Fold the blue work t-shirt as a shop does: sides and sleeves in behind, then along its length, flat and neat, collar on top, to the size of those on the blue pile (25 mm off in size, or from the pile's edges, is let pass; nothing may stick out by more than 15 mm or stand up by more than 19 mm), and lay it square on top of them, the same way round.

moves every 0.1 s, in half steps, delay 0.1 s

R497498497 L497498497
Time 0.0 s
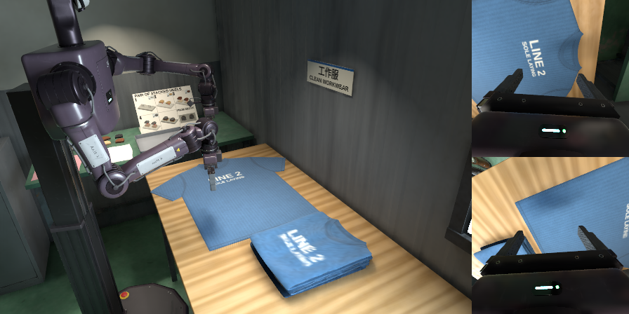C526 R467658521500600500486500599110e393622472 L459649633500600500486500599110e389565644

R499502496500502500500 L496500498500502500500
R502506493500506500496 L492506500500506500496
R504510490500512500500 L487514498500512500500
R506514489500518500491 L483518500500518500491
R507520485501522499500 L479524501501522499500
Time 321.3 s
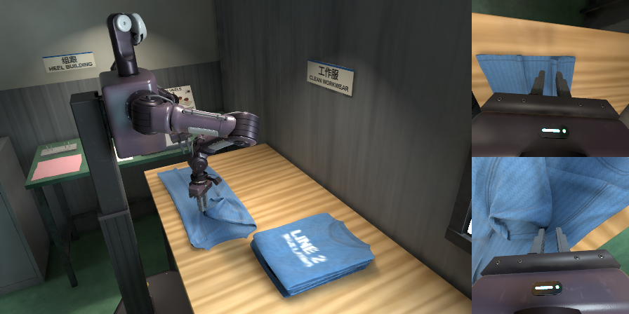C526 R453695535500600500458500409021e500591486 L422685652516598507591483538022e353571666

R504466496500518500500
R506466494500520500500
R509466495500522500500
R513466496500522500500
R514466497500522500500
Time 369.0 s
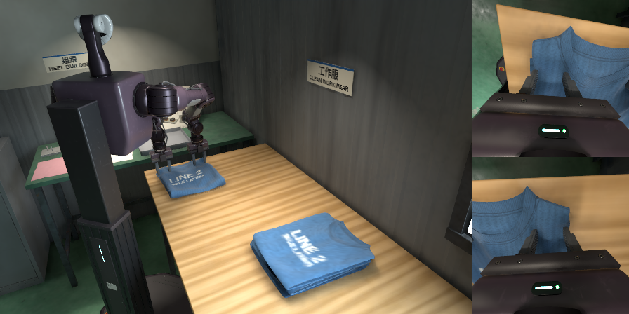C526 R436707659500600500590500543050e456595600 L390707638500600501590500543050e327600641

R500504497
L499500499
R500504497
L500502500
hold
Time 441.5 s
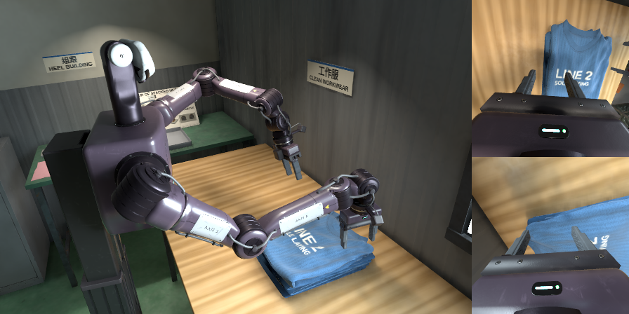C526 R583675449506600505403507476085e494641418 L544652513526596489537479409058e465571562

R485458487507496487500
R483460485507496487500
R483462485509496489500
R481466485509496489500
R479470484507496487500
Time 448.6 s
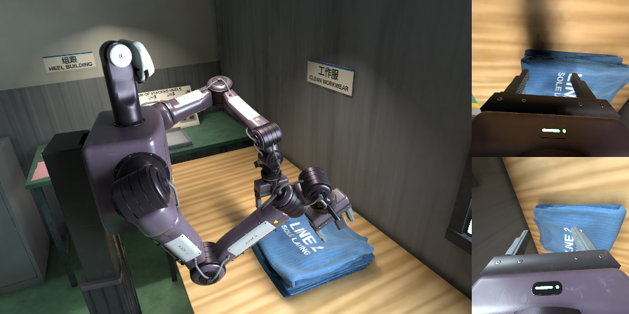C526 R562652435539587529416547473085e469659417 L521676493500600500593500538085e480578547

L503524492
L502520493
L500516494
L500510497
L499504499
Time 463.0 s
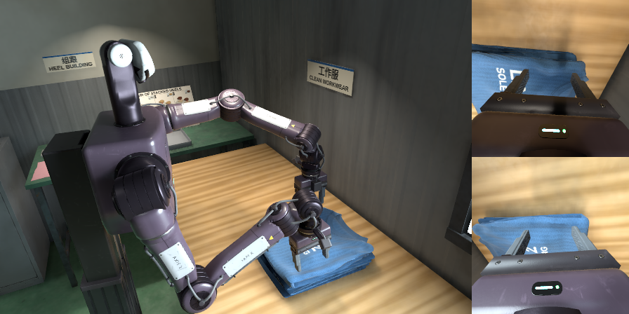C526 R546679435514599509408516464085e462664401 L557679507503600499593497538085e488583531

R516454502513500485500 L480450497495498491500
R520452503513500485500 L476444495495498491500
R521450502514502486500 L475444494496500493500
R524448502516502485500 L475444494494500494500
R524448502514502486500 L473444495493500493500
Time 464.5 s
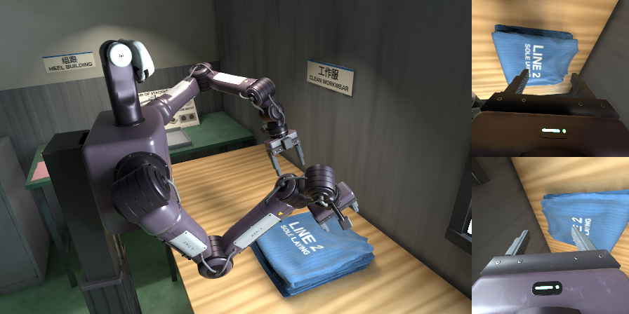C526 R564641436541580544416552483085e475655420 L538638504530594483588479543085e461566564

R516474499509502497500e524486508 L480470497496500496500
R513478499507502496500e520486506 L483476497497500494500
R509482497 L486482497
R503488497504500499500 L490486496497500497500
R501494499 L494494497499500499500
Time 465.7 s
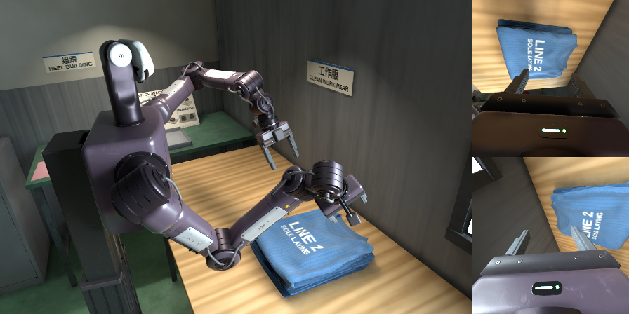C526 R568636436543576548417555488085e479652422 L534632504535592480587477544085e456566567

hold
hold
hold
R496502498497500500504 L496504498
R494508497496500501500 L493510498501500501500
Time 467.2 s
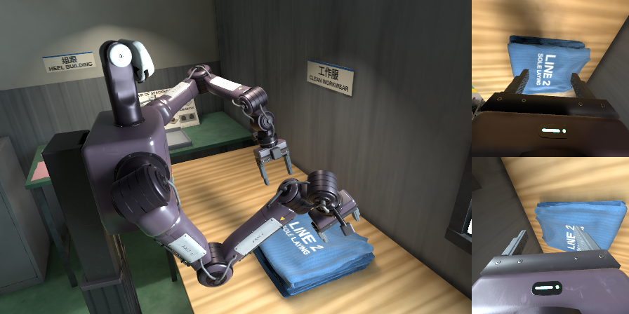C526 R562652432535587535414544476094e473658412 L528650503522597487590485541085e462570564

R486534491487498507500 L484540498505500509500
R486536491489496505500 L484538498505502509500
R486536491489496505500 L484538498504502507500
R483536491487498507500 L484538498504502507500
R483536491487500510500 L484536498506500506500
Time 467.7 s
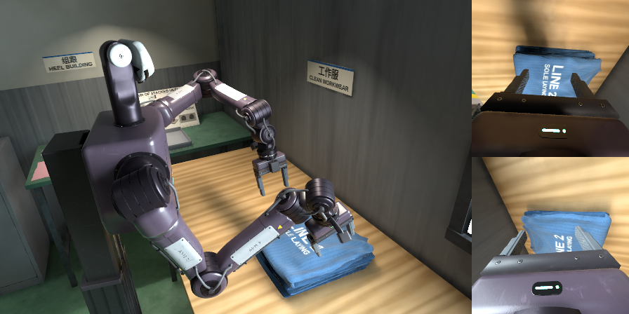C526 R558662430529593524412535469099e469661406 L524661503514599491592491539085e466573562

R485536490488500511504 L484536498506500506500e517508486
R485536493490498510500 L483536497504500507500e517508486
R483536491490498510500 L484536498504500507500e517512486
R483536491488500511500 L484536498504500507500
R485536493488500511497 L484534498504500507500
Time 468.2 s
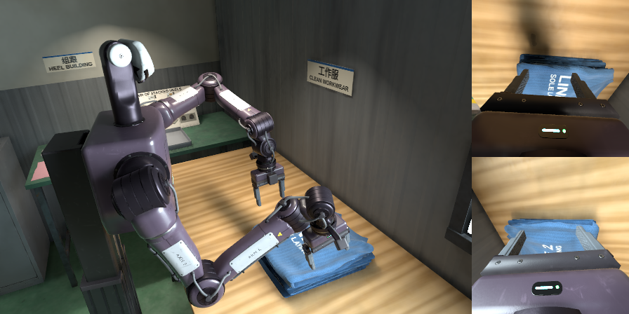C526 R554673428519597514409522465103e468662401 L520672502507600496592495539085e470576558

R487534493488498511500 L486534497504500507500
R487534493490498513500 L489532497504500507500
R489534494488500511500 L490532498506502506500
R490534496490500510500 L493532501504502504500
R492532497493500507500 L494530500501500504500
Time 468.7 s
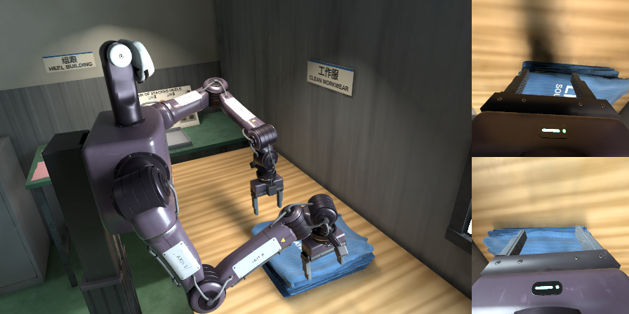C526 R552683426508600504408508463100e468662398 L518682502501600500593499538085e475581554

R493530498496500507500 L497528500
R494530497497500506500 L497528500
R496528498498500504500 L497526500
R494524500498500504500 L497522500
R496520498 L497518500
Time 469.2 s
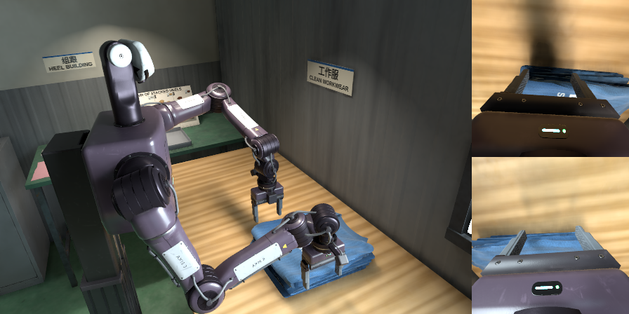C526 R550691426502600500407502463100e468662398 L517689502500600500593500538085e476585553

R497516500499500501500 L499514499
R497514500500500503500 L499512499e507500490
R497510500500500503500e508496500 L497510500e506500492
R497506500 L497506500e504506493
R499502499
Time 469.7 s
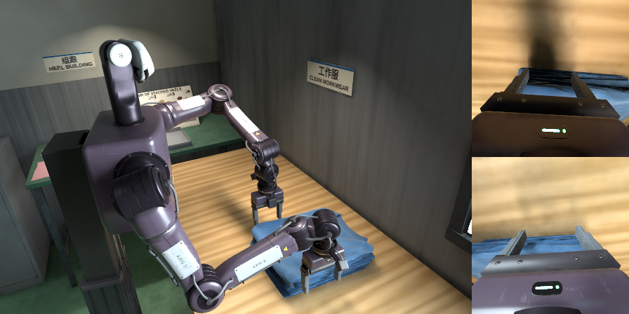C526 R550695426500600500407500463100e468662398 L517693502500600500593500538085e477586552

hold
hold
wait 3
R499500501
hold
hold
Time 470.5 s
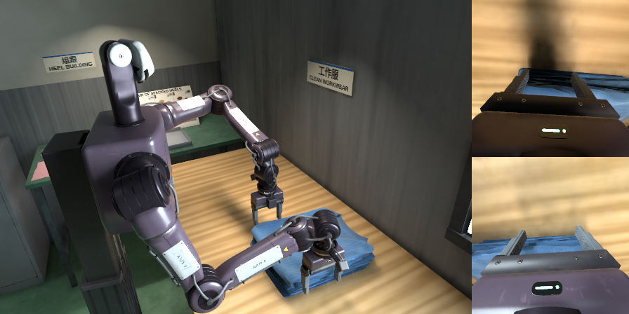C526 R550695426500600500407500463100e468662398 L517693502500600500593500538085e477586552

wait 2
R497498500 L499500499
R497498503 L500500497
R496498504 L500498497
R496498504 L499498496
R496498504 L499498496
R496498504 L499498496
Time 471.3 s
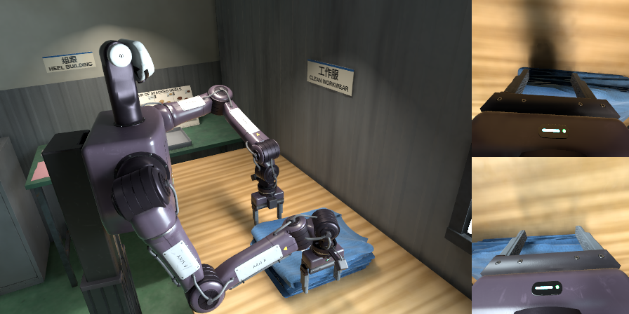C526 R550695427500600500407500462100e468662398 L518693502500600500593500538085e478587552

R496498504 L500498494
R496498504 L500500494
R496498504 L502500496
R496498504 L500498497501500499500
R496500504 L499498496
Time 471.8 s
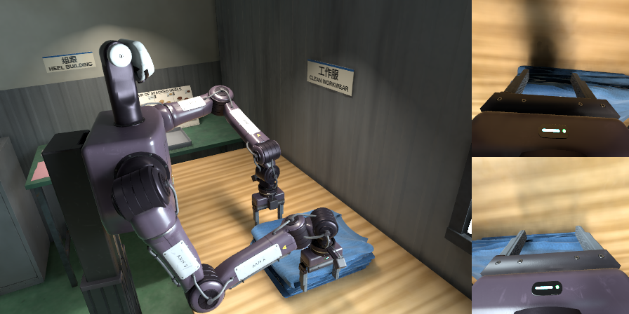C526 R549695428500600500407500463100e468662399 L518693500500600500593500538085e478587551

R496498504 L500498494
R494498506500498500500
R497498506 L500498497
R497498506 L500498497
R496498504 L500500497
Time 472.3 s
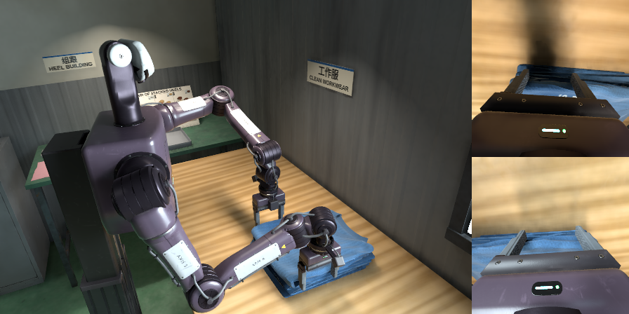C526 R549695430500600500408500462100e468662399 L519693499500600500593500538085e479587550

hold
L497498497
hold
hold
hold
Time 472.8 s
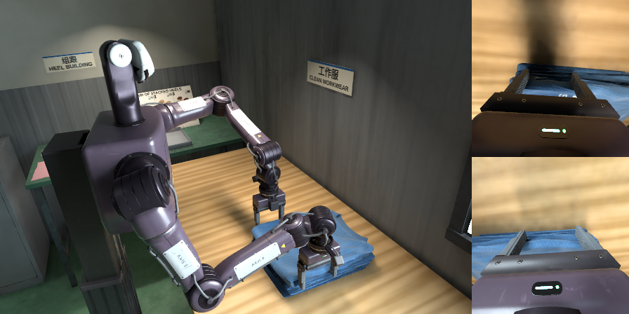C526 R549695430500600500408500462100e467662399 L519693499500600500593500538085e479587550

hold
hold
L499498501
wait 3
L499500501
R500498497 L497500503
R500498494 L496498504
R500500494 L496498504
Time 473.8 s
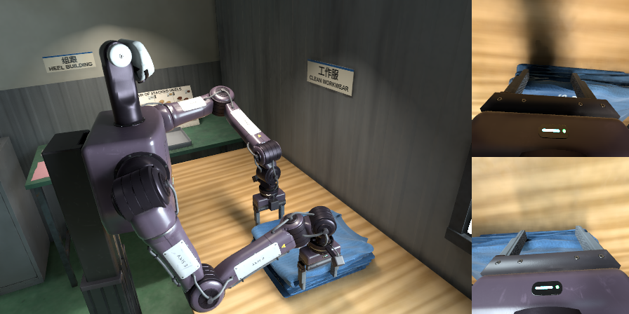C526 R549695429500600500408500462100e468662399 L519693500500600500593500538085e479587550

R500500494 L494498506
R500498492 L494498506
R502498490 L496498507
R502498490500502500500 L496498507
R502498493 L494498506
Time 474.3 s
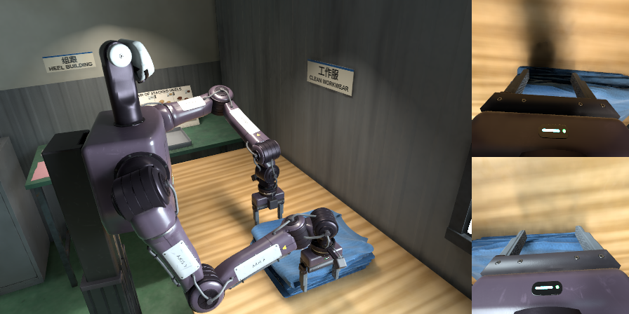C526 R550695427500600500407500462100e468662399 L518693501500600500593500538085e478587552

R500498494 L496498504
R502494496501500499500 L496494504
R502488496502500496500 L497488503
R501480499502500496500 L499480501
R500474500502500496500 L499472501
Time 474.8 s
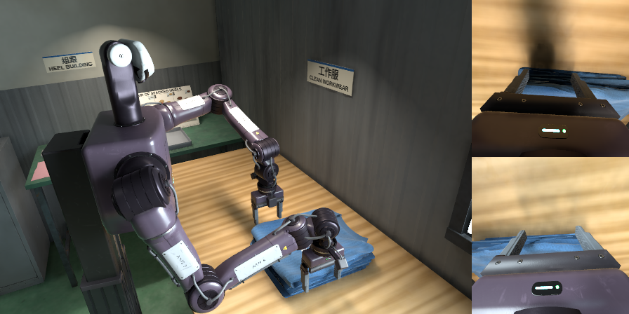C526 R550693426502600501407502462100e468662398 L518690502500600500593500538085e477585553

R501466499503500494500 L499466501
R501464499503500494500 L499462501
R501462499503500494500 L500462500
R503462500506500492500 L501462499497500497500
R506460503512502489500 L501460499494500494500
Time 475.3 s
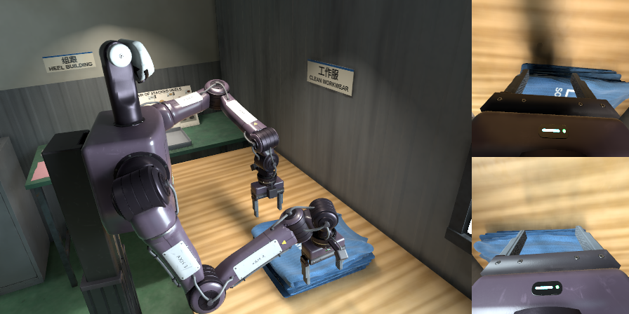C526 R552683426508600504408509463100e468662398 L518680503501600499593499538085e474581555

R507458507516502488500 L504458499493500493500e484478512
R510454507514502486500 L506456497495500491500
R513452507514502486500 L509454497495500491500
R514448509517502486500 L511450497492500491500
R515448510516502485500e508494526 L511450497492500491500
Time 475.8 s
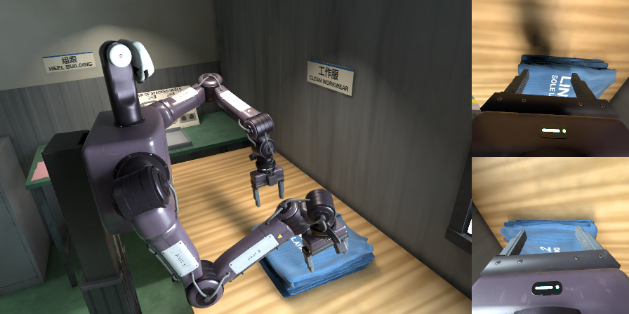C526 R555670428521596519409526467100e467662404 L521668502509599493592494538085e468575560

R515448510516502485500e509494524 L511450497493498490500
R517448509517502486500e512492530 L510450496495498491500
R515448510516502488500 L511448495493500490500
R513448510516502490500 L513450496493500490500
R514450512516502493500 L513450496492498489500
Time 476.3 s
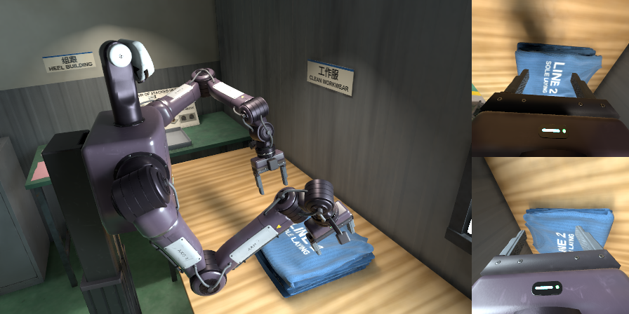C526 R560656431533588533413542475100e470660411 L525654501519597486591488540085e463571564

R515450513514502495500 L514450497492498489500
R515450516516504496500 L516448496492498489500
R515450516516504496500 L516448496490498490500e483484505
R514452514514504495500 L516452496492498491500e486486505
R512456516514502495500 L514454495493498490500
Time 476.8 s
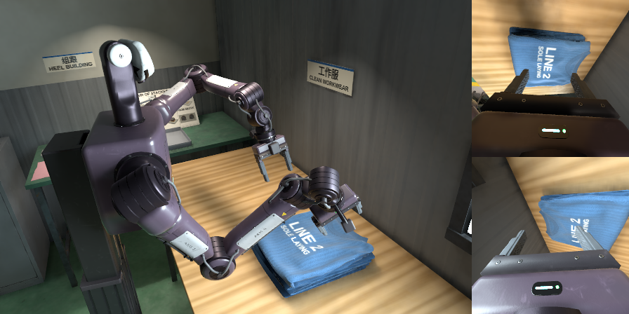C526 R565642436538581544414549484100e476655419 L529640501528594479589483543085e457568567

R511460514513502496500 L511458495495498491500
R511466512510502496500 L511464497496498493500
R510470510509502497500 L510470496496498493500
R507474507509502497500 L507474496494500494500
R504480507506502497500 L506480497496500496500
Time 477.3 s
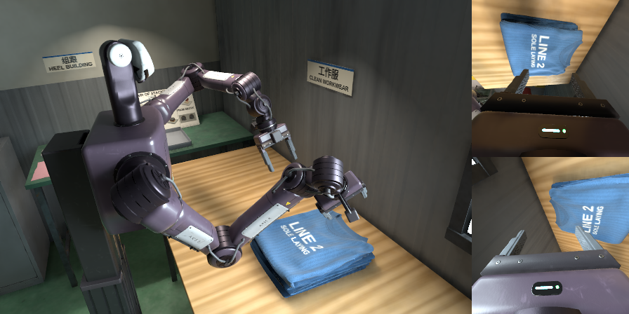C526 R568634440541575551416553490100e480651424 L533631500535590475587479545085e454567569

R503484506504500499500 L503484497
hold
L499496499
hold
hold
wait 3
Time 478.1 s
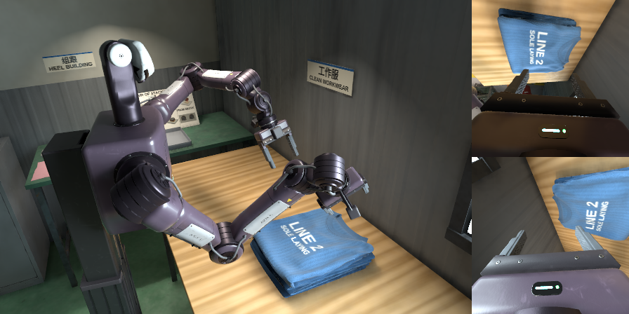C526 R569632440542574553416553491100e481650425 L533629500536590474586478545085e454567569

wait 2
R497498497 L504502499501504499503
L510506502504508499496
L516510502506512500500
L520514503508516500493
L524518505510522499500
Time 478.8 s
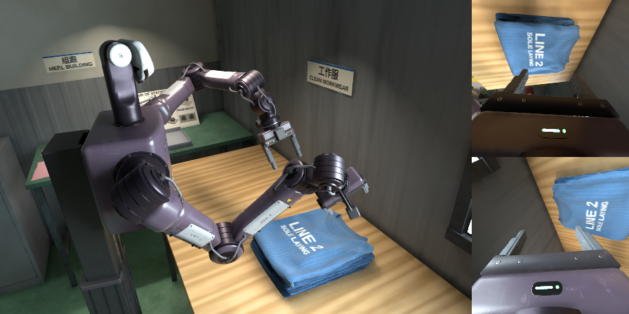C526 R568632440542574553416553491100e481650425 L537632501534591475590476536078e457567567

L528520506511526500495
L532524508514528500500e533492471
L535528508516530499496e535492467
L537530509516532499500e538496464
L535530508516534499496
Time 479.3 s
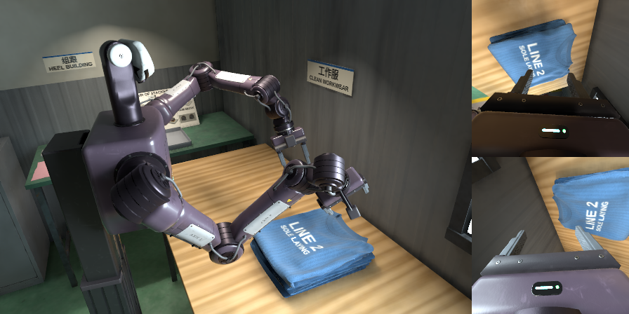C526 R568632440542574553416553491100e481650425 L547639504527594478596474506069e465565559

L535530508517534498500
L532532511517534498495
L529532511516534499500
L530532508516534499496
L528532506518534499500
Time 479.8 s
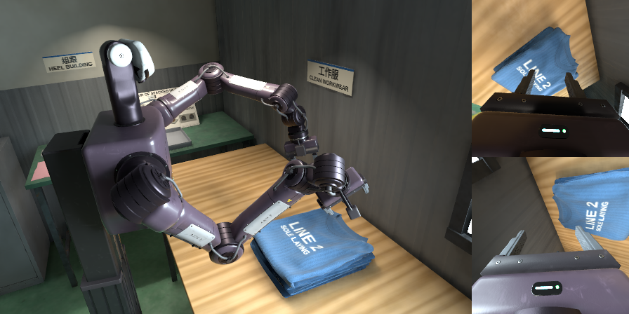C526 R568632440542574553416553491100e481650425 L557649506522596485592475470056e475566549

L527532508518534499495
L525532506516534499500
L524534508516534499496
L521534508517534498500
L521532508517534498495
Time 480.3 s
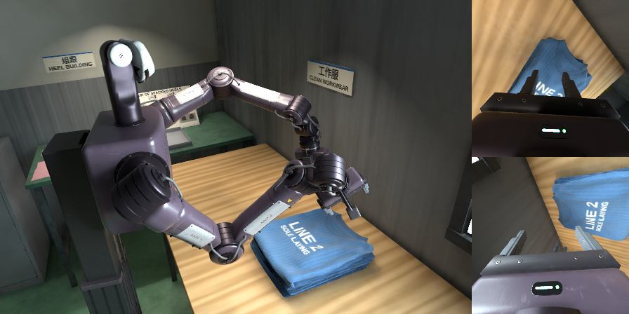C526 R569632440542574553416553491100e481650425 L565658509519598494576482437047e482568537

L520532506516534499500e525532460
L517534506516532499496e523542467
L515536507516532499500e522540465
L514534506518534499496e519540465
L513534505518534499500e518546466
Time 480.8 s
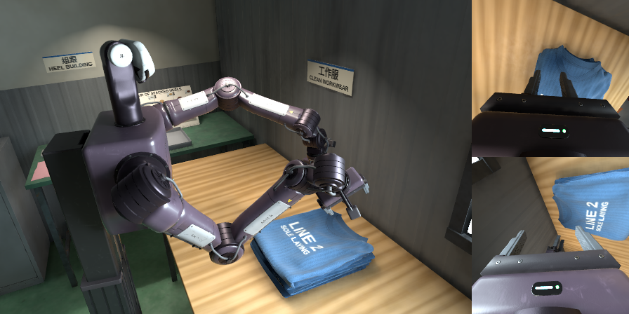C526 R569632440542574553416553491100e481650425 L570668511518598504551494414034e488577528

L511536503516530499500
L510536504507518499500
L508534503501506499500e509542478
L506532503e508544479
L503530500
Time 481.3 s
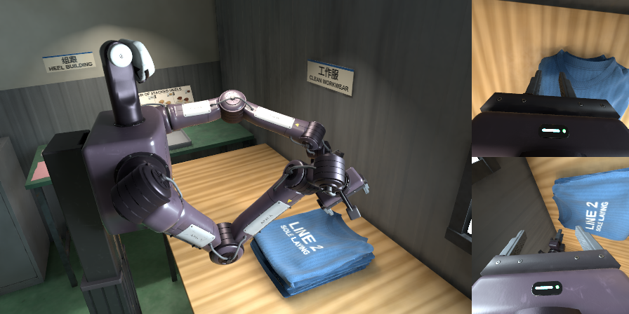C526 R569632440542574553416553491100e481650425 L574679511520598507538499407034e490587522

L501524501
L500518500
L497514500
L496510501
L496504501
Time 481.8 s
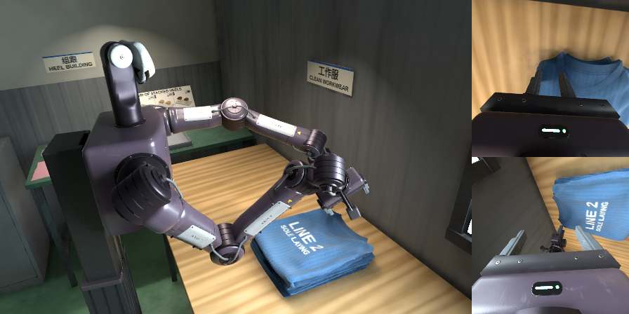C526 R569632440542574553416553491100e482650425 L575684511520598507538499407034e491591520

hold
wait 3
L493498501
hold
hold
hold
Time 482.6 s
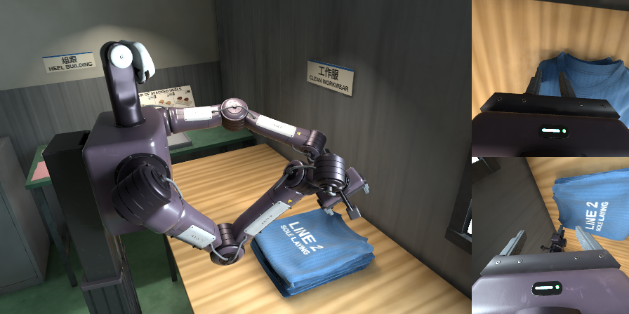C526 R569632440541574553416553491100e481650425 L575684511520598507538499407034e491591520

L494500500
L494504500
L494508500
L494510500
L494510500
L497510500501500501500
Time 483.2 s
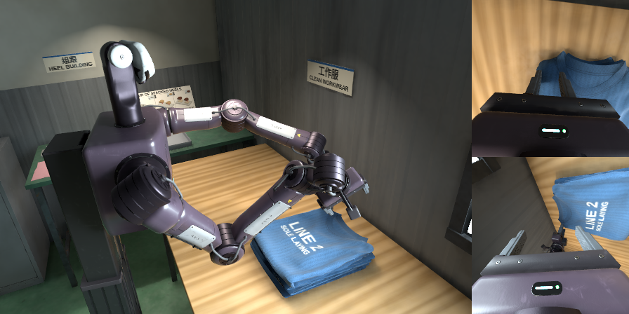C526 R569632440541574553416553491100e482650425 L575687511520598507538499408034e491593520

L497512500
L496512498
L494510500
L494510500
L494508500
